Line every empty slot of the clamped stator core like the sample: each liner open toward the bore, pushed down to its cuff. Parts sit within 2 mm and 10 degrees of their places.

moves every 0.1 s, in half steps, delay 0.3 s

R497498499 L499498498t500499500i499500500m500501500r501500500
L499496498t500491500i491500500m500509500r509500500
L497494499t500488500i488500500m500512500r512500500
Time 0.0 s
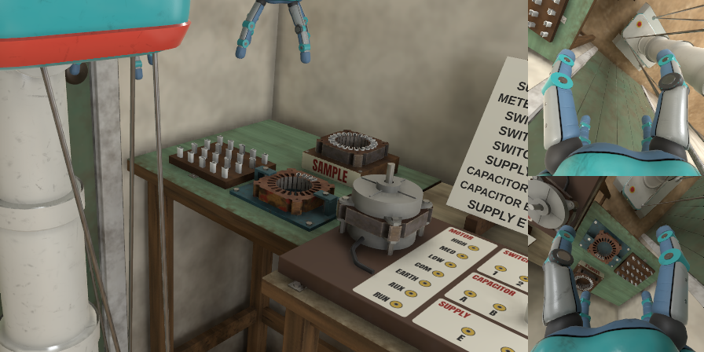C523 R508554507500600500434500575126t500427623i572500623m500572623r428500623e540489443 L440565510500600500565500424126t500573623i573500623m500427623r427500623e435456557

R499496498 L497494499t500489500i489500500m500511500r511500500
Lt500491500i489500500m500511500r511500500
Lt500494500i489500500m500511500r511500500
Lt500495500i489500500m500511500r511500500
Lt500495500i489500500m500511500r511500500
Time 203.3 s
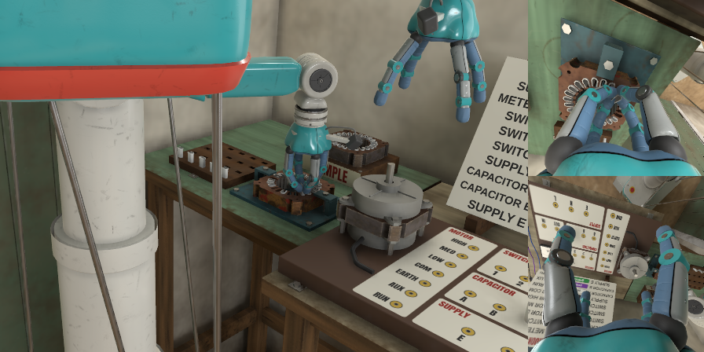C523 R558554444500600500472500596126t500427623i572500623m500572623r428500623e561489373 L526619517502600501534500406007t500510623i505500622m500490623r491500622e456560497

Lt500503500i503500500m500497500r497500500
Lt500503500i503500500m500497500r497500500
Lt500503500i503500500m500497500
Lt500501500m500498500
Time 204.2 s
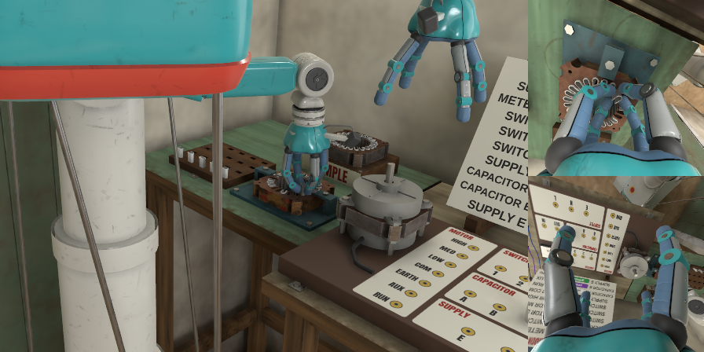C523 R558554444500600500472500596126t500427623i572500623m500572623r428500623e561489373 L526619517504600500535499406017t500515623i511500622m500485623r486500623e455560496

L497482500500504500500
L497472500500508503500
L496472498501510504500
L497478497501506504500t500496500i496500500m500504500r504500500
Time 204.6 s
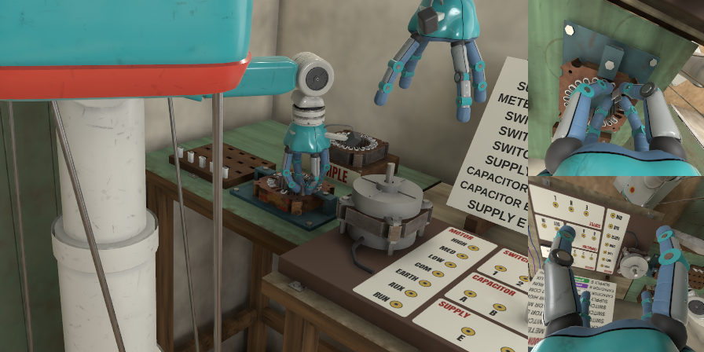C523 R558554444500600500472500596126t500427623i572500623m500572623r428500623e561489373 L526619517504600500535499406018t500516623i515500623m500485623r485500623e455560496

L499486499500482503500t500495500i495500500m500505500r505500500
L500494497499454501500m500505500e508500482
L500498497500430500500t500495500i495500500m500505500r505500500
L500500500500418500500t500495500i495500500m500505500r505500500
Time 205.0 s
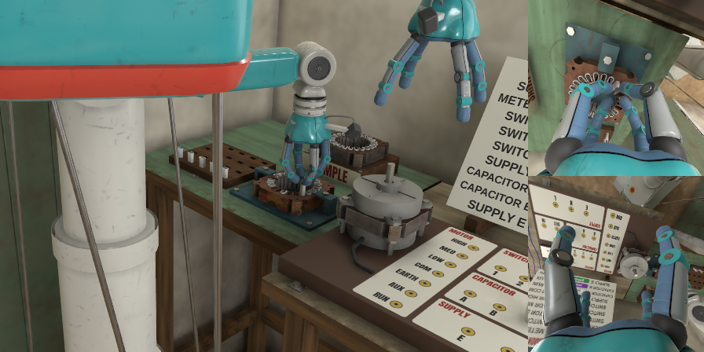C523 R558554444500600500472500596126t500427623i572500623m500572623r428500623e561489373 L526614516502600500530500405017t500515623i515500623m500485623r485500623e455560497

L499502499500424500500t500495500i495500500m500506500r505500500
L499502499500438500500t500495500i494500500m500506500r506500500
L499504499500464500500t500495499i494500499m500506499r506500499
L497504500t500495497i492500496m500508496r507500496
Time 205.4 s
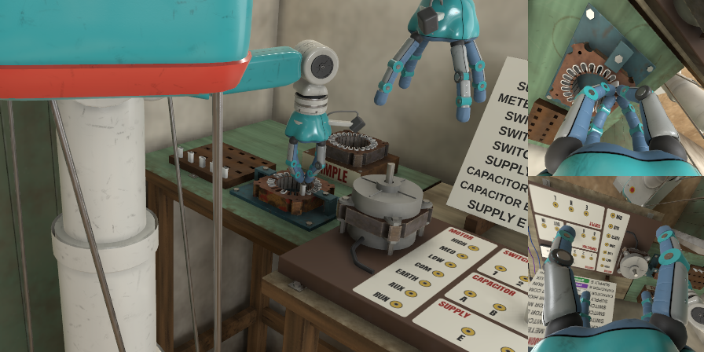C523 R558554444500600500472500596126t500427623i572500623m500572623r428500623e561489373 L526614516501600500570499428005t500509623i509500623m500491624r490500623e457560491

L497508500t500494497i491500495m500509495r509500495
L496512501t500494497
L494516500
L493520498r508500496
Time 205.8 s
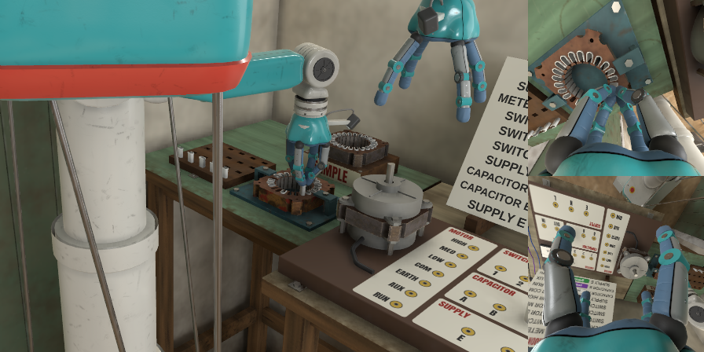C523 R558554444500600500472500596126t500427623i572500623m500572623r428500623e561489373 L526615516501600500588499452000t500507624i507500625m500493624r492500624e459560486

L493526498
L494532497t500495497m500507497
L494534497i493500497
L493536495t500481487i474500481m500526481r527500480
